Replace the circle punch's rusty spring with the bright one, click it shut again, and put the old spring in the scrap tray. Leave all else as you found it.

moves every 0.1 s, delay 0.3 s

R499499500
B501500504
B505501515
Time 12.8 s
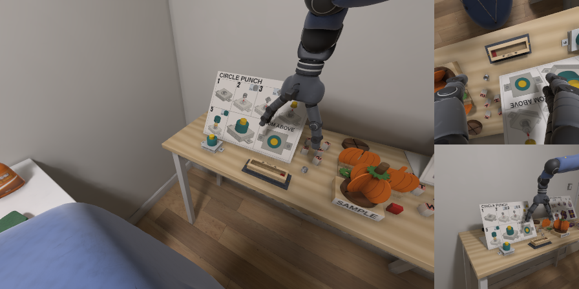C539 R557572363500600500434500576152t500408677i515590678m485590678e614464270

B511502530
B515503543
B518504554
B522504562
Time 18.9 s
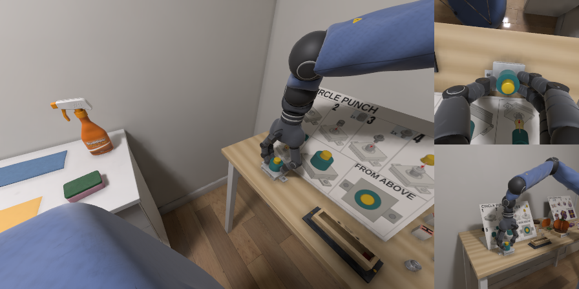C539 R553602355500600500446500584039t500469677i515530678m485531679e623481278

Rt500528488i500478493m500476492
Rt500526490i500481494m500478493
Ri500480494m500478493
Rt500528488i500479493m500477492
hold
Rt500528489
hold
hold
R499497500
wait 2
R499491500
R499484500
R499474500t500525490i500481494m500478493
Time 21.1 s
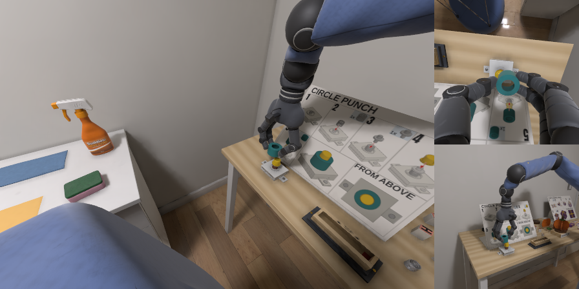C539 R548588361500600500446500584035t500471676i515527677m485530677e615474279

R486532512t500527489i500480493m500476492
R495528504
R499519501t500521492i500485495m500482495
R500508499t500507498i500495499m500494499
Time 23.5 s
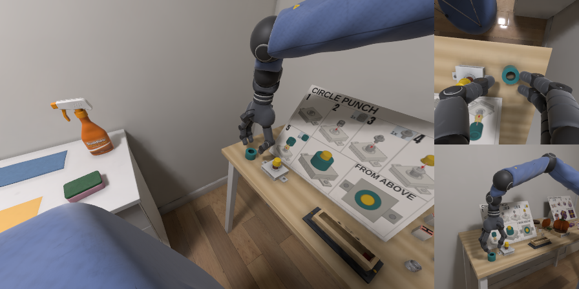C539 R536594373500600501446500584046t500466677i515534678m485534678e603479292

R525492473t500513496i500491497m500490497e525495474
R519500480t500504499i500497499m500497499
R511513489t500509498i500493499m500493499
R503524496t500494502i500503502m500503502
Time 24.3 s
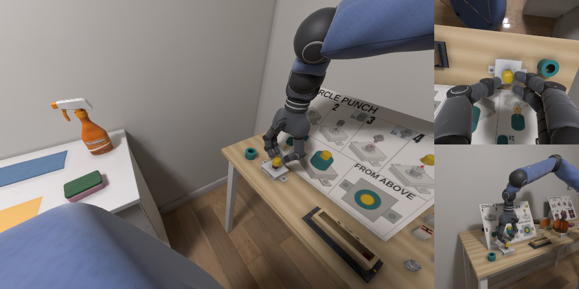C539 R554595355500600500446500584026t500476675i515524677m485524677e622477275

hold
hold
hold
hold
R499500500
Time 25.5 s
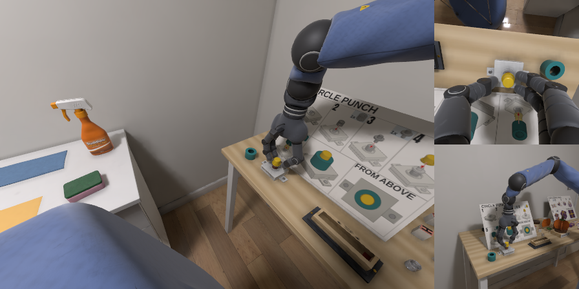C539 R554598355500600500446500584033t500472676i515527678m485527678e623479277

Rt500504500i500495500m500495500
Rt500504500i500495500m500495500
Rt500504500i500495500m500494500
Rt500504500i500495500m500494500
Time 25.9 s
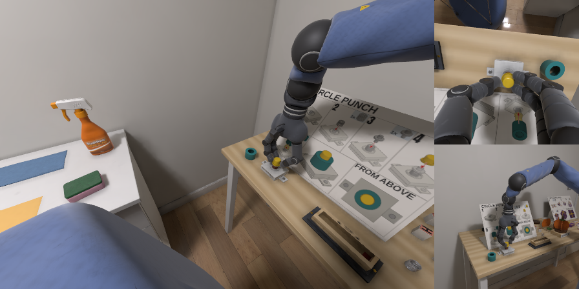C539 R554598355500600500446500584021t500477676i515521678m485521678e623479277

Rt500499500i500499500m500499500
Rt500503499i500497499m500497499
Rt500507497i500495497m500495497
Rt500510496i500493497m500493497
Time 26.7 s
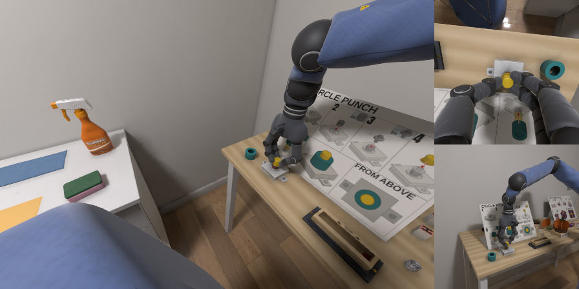C539 R554598355500600500446500584012t500481676i515516678m485515678e623479277

R499492500m500493497e498494497
R499484499
R500481491
R502486481
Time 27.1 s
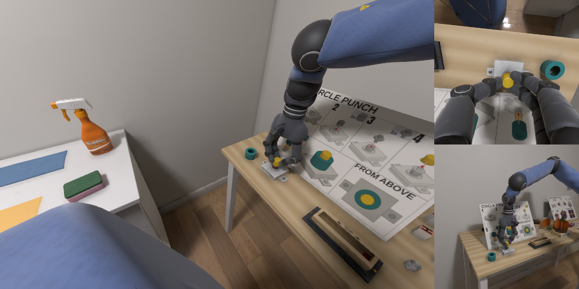C539 R554598355500600500446500584011t500482676i515516678m485515678e623479277

R505497469
R507508458e523503477
R507514455e524505477
R506516458e523508480
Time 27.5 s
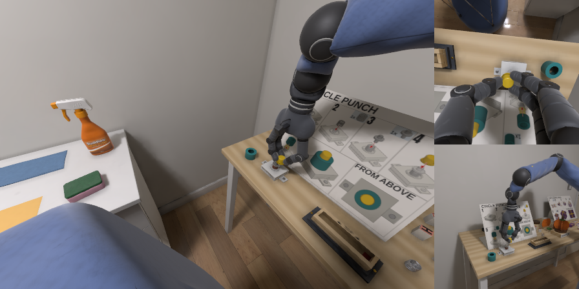C539 R555591349500600501446500584011t500482676i515516678m485515678e624475272

R504524471e518514492
R501530486
R499526496
R498516499t500507498i500494498m500495499
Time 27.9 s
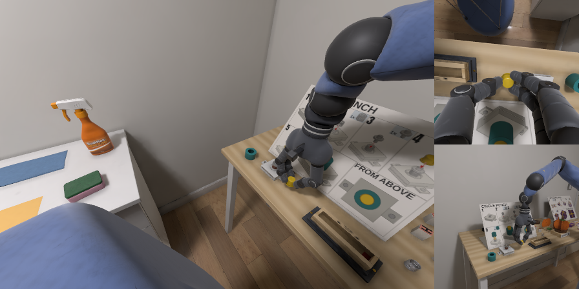C539 R558598331500600501446499584011t500482676i515516678m485515678e634477262

R498507499t500502499i500498499m500498499
Rt500499500i500501500m500501500
R499500500t500498500i500502500m500502500
Rt500497500i500504500m500503500
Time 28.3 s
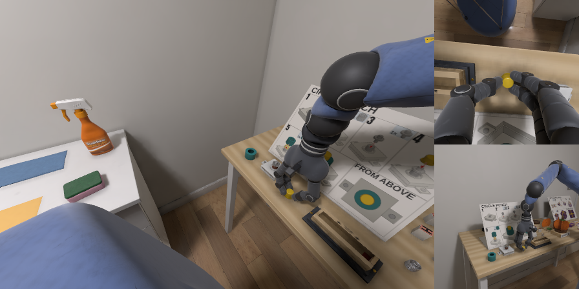C539 R558609329500600500446500584011t500481676i515516678m485515678e637483265

Rt500496500i500505500m500505500
Rt500492500i500510500m500510500
Rt500495500i500507500
Rt500497500
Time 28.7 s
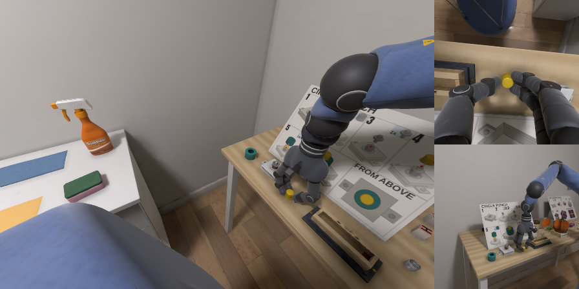C539 R559609329500600500446500584017t500478676i515519678m485517678e637484265

Rt500499500m500502500
hold
hold
R499483500
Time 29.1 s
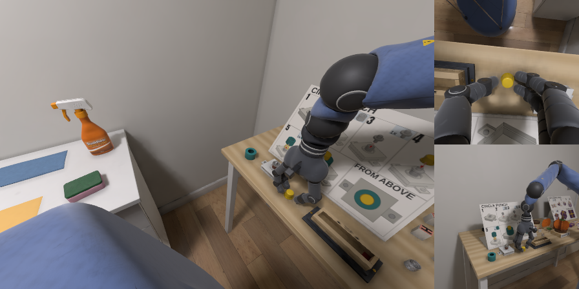C539 R559609329500600500446500584031t500472676i515526678m485526678e637484265

R499468502e496482487
R496467513e490481494
R493472527e484486506
R492478540e479492518
R491484547e476496524
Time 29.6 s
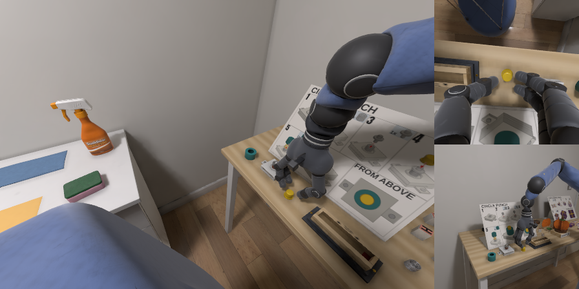C539 R558600330500600500446500584032t500472676i515526678m485526678e636480262

R491491544e477499524
R492497535
R495512521
R497526508
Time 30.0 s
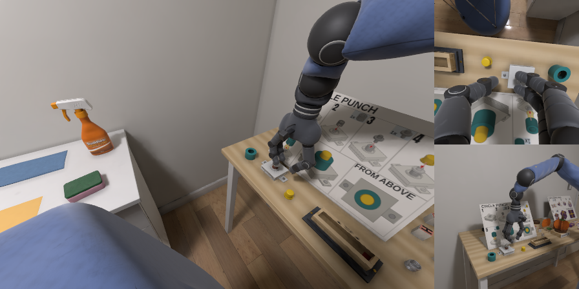C539 R555592348500600499446500584032t500472676i515526678m485526678e627475268

R499527502
R499519500
R498509499
hold
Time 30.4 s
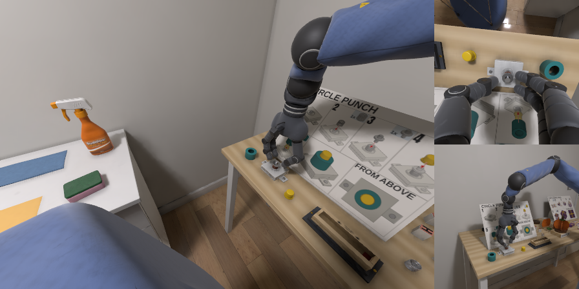C539 R554599355500600499446501584032t500472676i515526678m485526678e622479277

hold
hold
Rt500504500i500496500m500496500
Ri500495500m500495500
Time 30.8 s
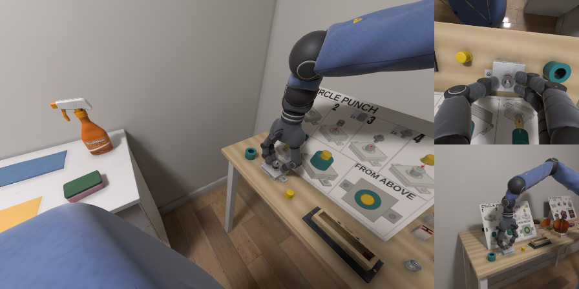C539 R553602355500600500446500584032t500472676i515526678m485526678e623482279

Rt500504500i500495500
Rt500504500i500495500m500495500
Rt500504500i500495500m500495500
Rt500504500i500495500m500495500
Rt500501500i500495500m500495500
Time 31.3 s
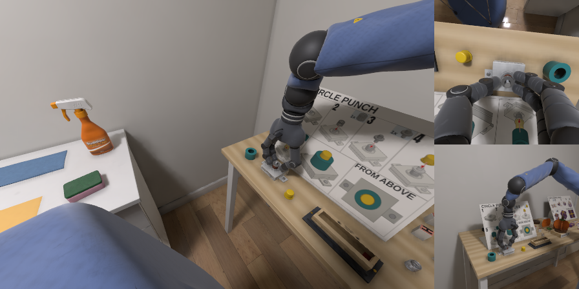C539 R553602355500600500446500584024t500476676i515522678m485522678e623482279

Rt500501499i500499499m500499499
Rt500505498i500497498m500498498
Rt500508497i500495498m500496498
hold
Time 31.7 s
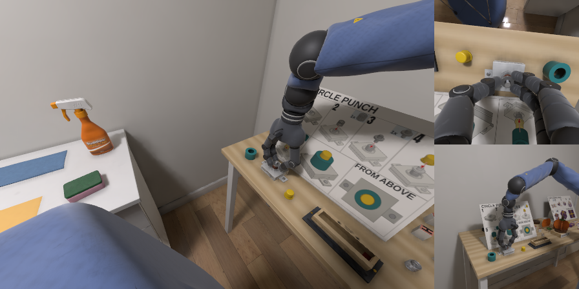C539 R553602355500600500446500584017t500478677i515518679m485518678e623482279

Rm500495499
Ri500494498
hold
hold
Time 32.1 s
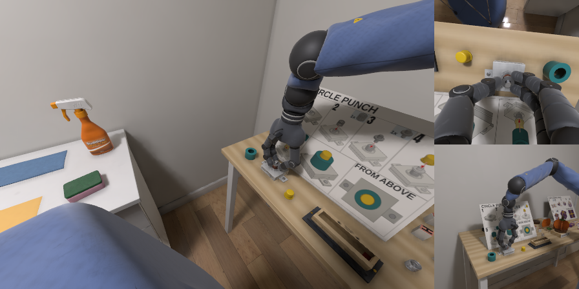C539 R554602355500600500446500584016t500480676i515518678m485518678e623482279

R499490500e498493497
R500482499e498488493
R505478494e503488487
R511481487e510491481
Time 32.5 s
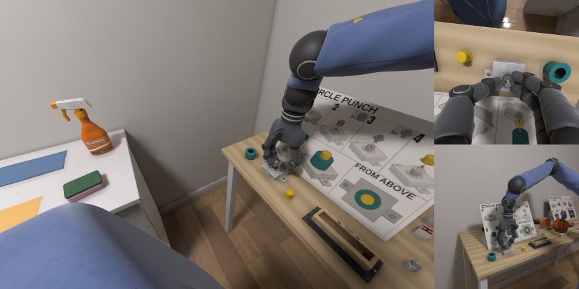C539 R553602355500600500446500584015t500480676i515518678m485518678e623482279

R522490477e520495474
R530502467e529502469
R533509464e532506467
R530513467e529508470
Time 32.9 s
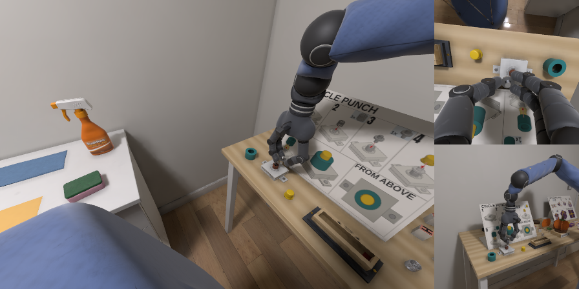C539 R558594352500600501446500584015t500480676i515518678m485518678e625476273

R519521478e521513485
R508528490e513518501
R501523498e506515507
R498514500
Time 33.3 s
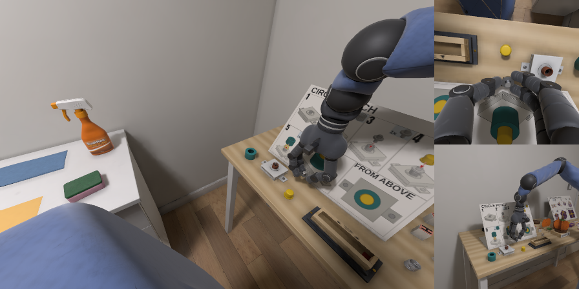C539 R571599338500600501446499584015t500480676i515518678m485518678e637478259

R498505499
hold
hold
hold
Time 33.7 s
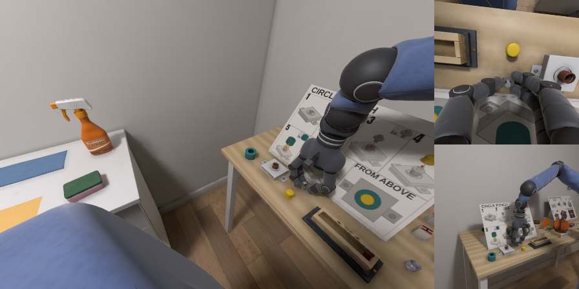C539 R573608336500600500446500584015t500480676i515518678m485518678e641484260

Rt500505499i500496499m500496499
Rt500502500i500499500m500499500
Rt500499500i500501500m500501500
Rt500498500i500502500m500502500
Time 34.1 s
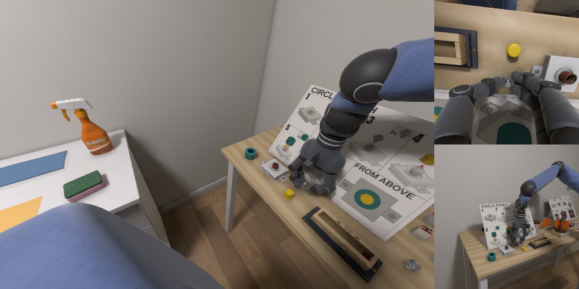C539 R573608336500600500446500584015t500480676i515518678m485518678e641484260

Rt500497500i500503500m500504500
Rt500496500i500505500m500505500
Rt500494500i500507500m500507500
Rt500496500m500505500
Ri500503500
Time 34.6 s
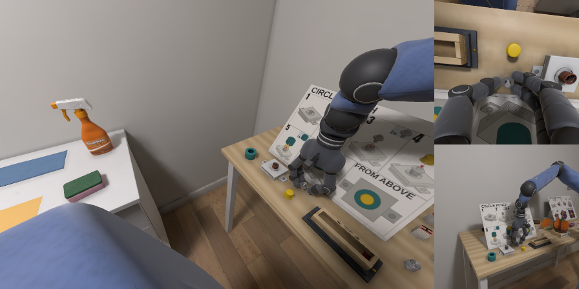C539 R573608336500600500446500584020t500477676i515520678m485520678e641484260

hold
hold
hold
R499484500
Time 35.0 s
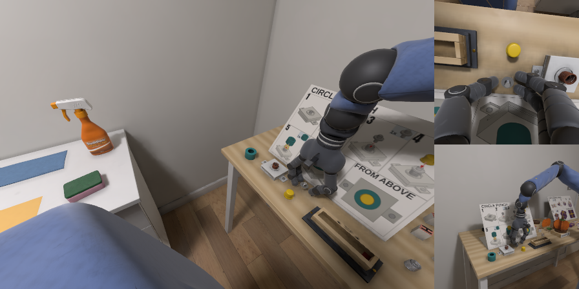C539 R573608336500600500446500584032t500472677i515526678m485526678e641484260

R498470501
R493467507e490482495
R486472514e484484506
R476482525e478491521
R468491533e474498532
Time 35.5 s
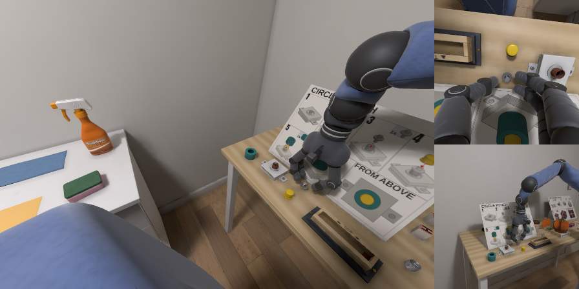C539 R572600336500600500446500584032t500472677i515526678m485526678e640480258

R466497535e472502535
R470501530e476504531
R480512520e486510524
R489522510
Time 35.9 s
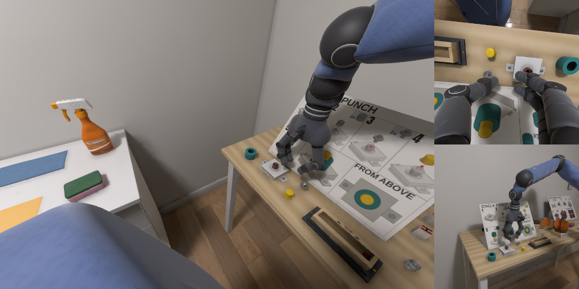C539 R561593348500600500446500584032t500472677i515526678m485526678e630476266

R496523503
R499515500
R499507499
hold
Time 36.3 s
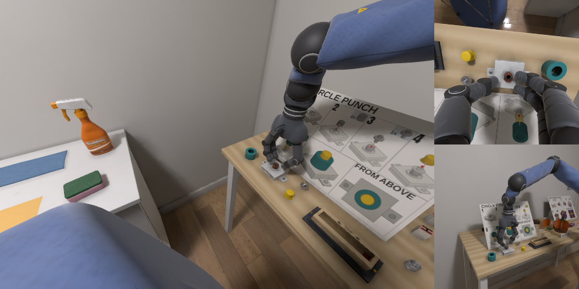C539 R554600355500600499446501584032t500472677i515526678m485526678e623479277

hold
Rt500504500i500495500m500496500
Rt500505500m500495500
Rt500505500i500495500m500495500
Rt500505500i500494500m500495500
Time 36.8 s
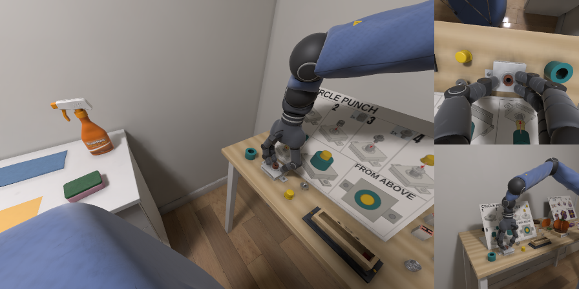C539 R554603355500600500446500584032t500472677i515526678m485526678e624482279

Rt500505500i500495500m500495500
Rt500505500i500494500m500495500
Rt500505500i500494500m500495500
Rt500505500i500494500m500495500
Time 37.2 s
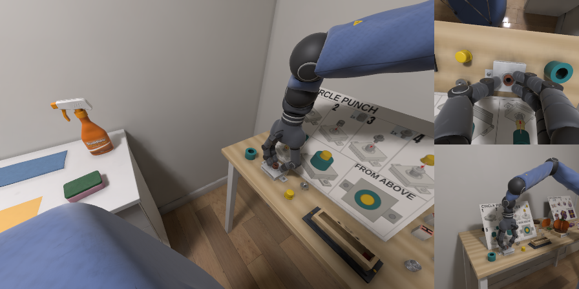C539 R554603355500600500446500584020t500478676i515521678m485521678e624482279

Rt500499500i500499500m500495500
Rt500503499i500497499m500498499
Rt500506497i500495497m500496498
Rm500497498
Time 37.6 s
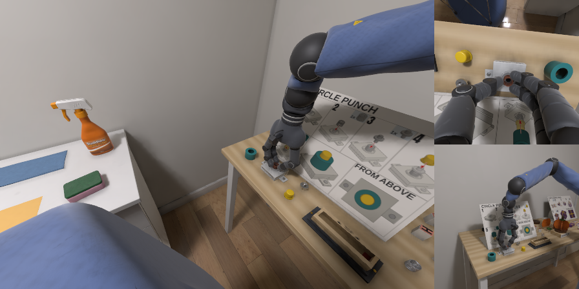C539 R554603355500600500446500584011t500482677i515515679m485516679e624482279

hold
hold
R499491500
R499481500
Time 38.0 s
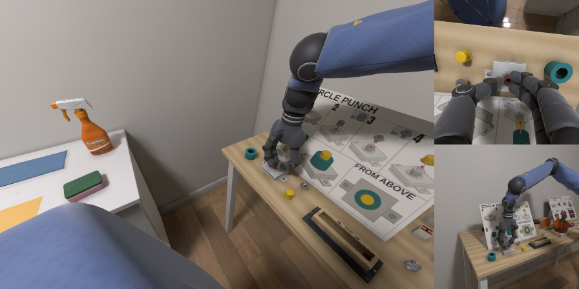C539 R554603355500600500446500584010t500483676i515515678m485515678e624482279

R502467501e496482488
R506457502e495476483
R514453503e497476480
R522454505e498478479
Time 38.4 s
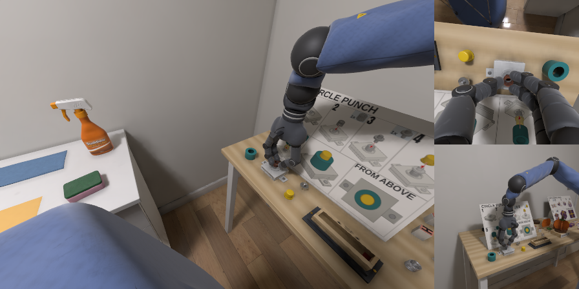C539 R554599355500600500446500584010t500483676i515515678m485515678e623480277

R526454506t500506498i500494498m500495498e497479480
R527454507t500507498e495479481
R527454507e485471480
R527455506t500507497m500495498e477465478
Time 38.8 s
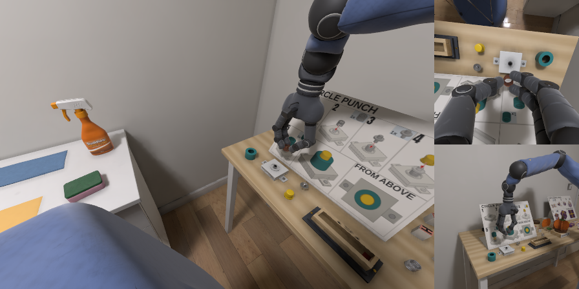C539 R560580357500600500446500584010t500483676i515515678m485515678e622469268

R526453506t500506497e471463479
R527455506t500505498i500495498m500496498e470468482
R531458507m500497499e476477488
R536463509i500495499e482486495
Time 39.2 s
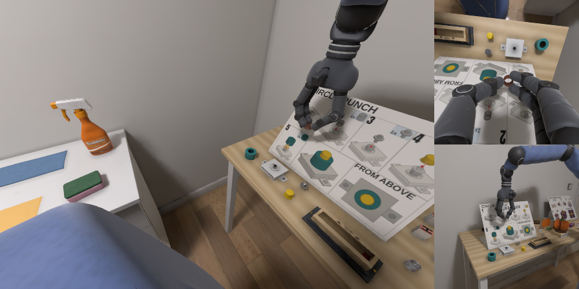C539 R573559360499600500446500584009t500483676i515515678m485515678e616456258

R542472510m500496499e487492501
R546480511t500506498i500494498
R549488512t500507498m500495498
R550495513m500494498
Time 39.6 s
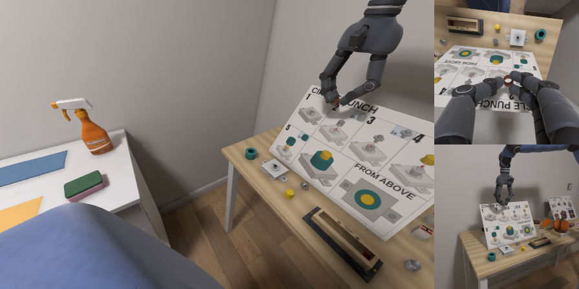C539 R587541363499600500446499584010t500483676i515515678m485515678e606445251

R550500512e496507518
R549501512t500507497
R544500511m500495498
R538501509
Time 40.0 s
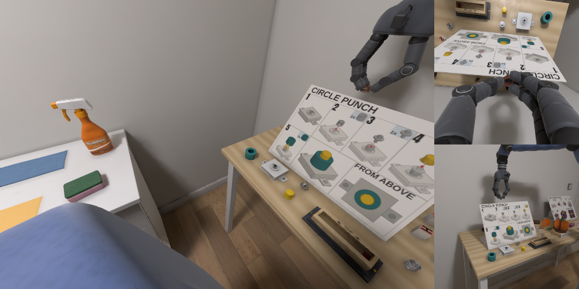C539 R609535369499600500446499584009t500483676i515515678m485515678e604445254

R521500505500500498500
R505500502
Rt500506498m500496498
Rt500504498i500495498
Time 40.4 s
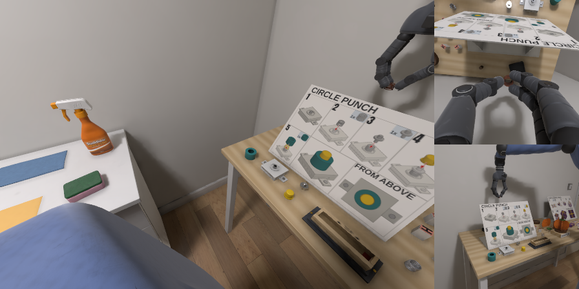C539 R630536373499600500446499584009t500483676i515515678m485515678e603449261

Rm500496499
hold
Rt500505498m500497499
R497499500
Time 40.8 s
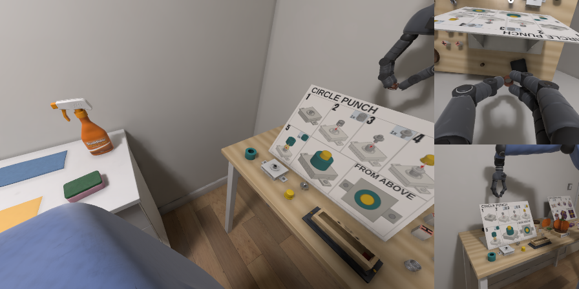C539 R632536374500600500446500584009t500483676i515515678m485515678e602449262

hold
R498499500
hold
hold
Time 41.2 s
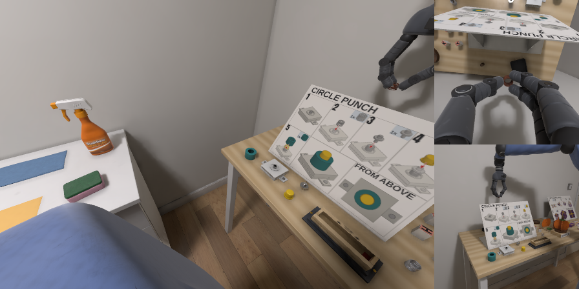C539 R631536374500600500446500584010t500483676i515515678m485515678e602449262

R498508510
R497518521
R496527530
R495531533
R495536529t500506498m500496499
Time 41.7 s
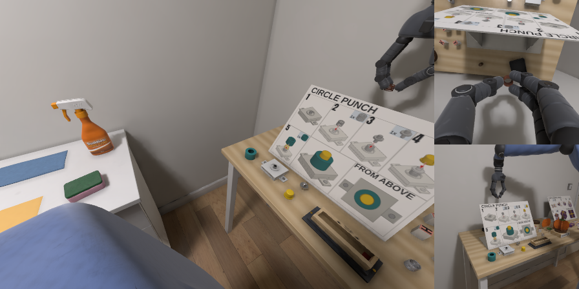C539 R631539377500600500446500584010t500483676i515515678m485515678e602451264

R497539523t500507498i500494498m500495499e507527524
R498542516m500495498e512525517
R498544510e519525510
R498546504t500507497e523524505
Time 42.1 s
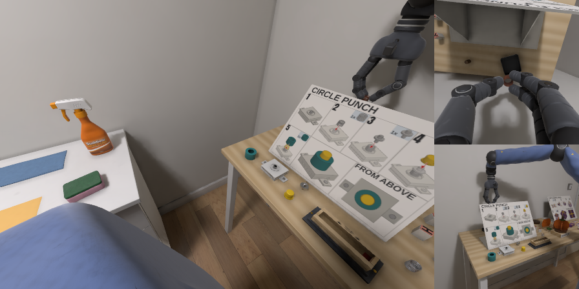C539 R630554390500600499446501584009t500483676i515515678m485515678e602461277

R498546500501500500500e524524503
R499547499e523525504
R499545500e520525505
R498538500e517523505
